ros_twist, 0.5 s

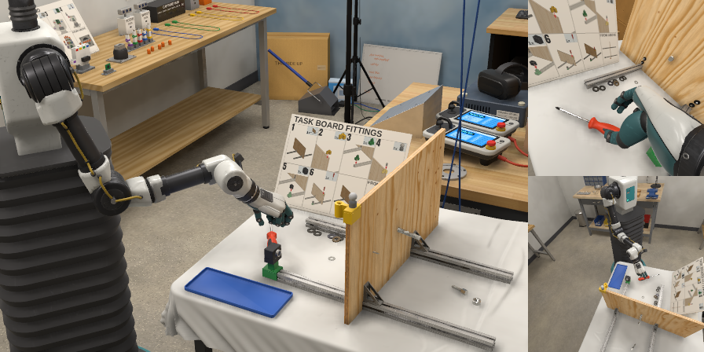R 544 -215 840, 12 31 -94, 94 -34 0, 43, tips 15 18 125, 24 76 126, 6 76 125, -10 40 66, -21 39 60. Base. Camera -103 -1890 1853, 32 84 -44, 93 -37 -3

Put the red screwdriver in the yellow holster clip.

twist: {linear: {x: 0.001, y: 0.000, z: -0.096}, angular: {x: 0.00, y: 0.00, z: 0.00}}
gripper: {position: 0.043}
thumb: {thumb_x: 0.000, thumb_y: 0.000, thumb_z: 0.000}
index: {index_x: 0.000, index_y: 0.000, index_z: 0.000}
middle: {middle_x: 0.000, middle_y: 0.000, middle_z: 0.000}
ring: {ring_x: 0.000, ring_y: 0.000, ring_z: 0.000}
little: {little_x: 0.000, little_y: 0.000, little_z: 0.000}
cmd_vel: {linear: {x: 0.000, y: 0.000}, angular: {z: 0.000}}
